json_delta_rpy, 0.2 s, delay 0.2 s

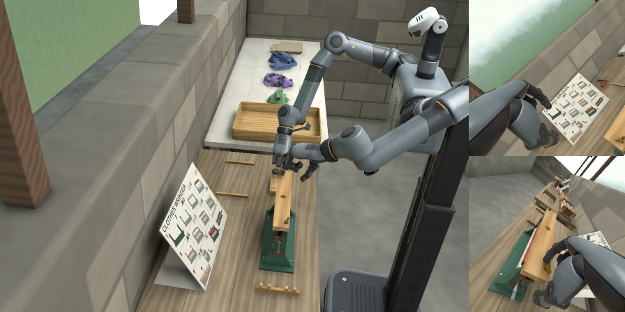R 513 68 243, 0 2 -100, 9 100 2, 35, tips 16 11 123, 27 83 125, 6 44 75, -13 40 67. L 443 492 511, 28 -7 -96, -93 24 -28, 26, tips 16 -18 124, 26 -75 125, 6 -44 75, -13 -40 67. Base. Camera 396 1559 1225, 18 -83 -53, -97 -22 2

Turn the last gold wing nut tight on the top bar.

{"right": {"position": {"x": 5.4, "y": 1.8, "z": 0.0}, "grip": 0.38}}
